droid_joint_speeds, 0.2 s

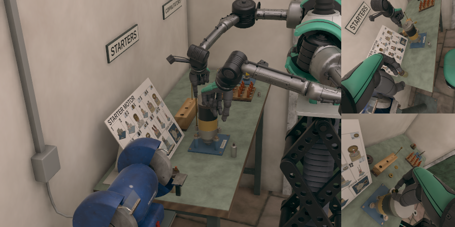R joints 95 3 -105 80 79 -109 151, 457 -6 242, 1 0 -100, 23 -97 0, 2, tips 15 34 124, 16 58 125, 7 45 63, -10 43 56, -22 41 51. L joints 102 120 -91 130 116 -72 -41, 273 371 343, 0 -1 -100, -64 77 -1, 24, tips 15 -27 124, 23 -67 125, 6 -66 125, -10 -41 66, -21 -39 60. Torso joints 394. Base. Camera 5 1592 956, 30 -85 -44, -95 -31 -5

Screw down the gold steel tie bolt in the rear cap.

[0.10, 0.15, -0.08, 0.37, -0.22, 0.23, -0.41, 0.95, -0.001, -0.011, 0.001, -0.002, 0.005, 0.000, 0.000, 0.000, 0.000, 0.000, 0.000, 0.000, 0.000, 0.000, 0.000, 0.00, 0.01, 0.00, 0.01, 0.00, 0.00, 0.00, 0.74, 0.000, 0.000, 0.000, 0.000, 0.000, 0.000, 0.000, 0.000, 0.000, 0.000, 0.000, 0.000, 0.000, 0.000, 0.000, 0.001, 0.000, 0.000, 0.00]
